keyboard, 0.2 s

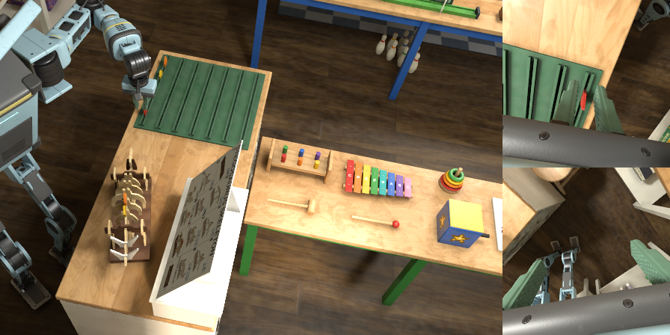R -614 1193 479, 0 100 0, -64 0 -77, 110. L -263 1414 1266, -1 100 0, -99 -1 13, 22. Base. Camera 1567, 8 81 58, 100 -9 0

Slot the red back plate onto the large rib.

L> f14 w41 e1
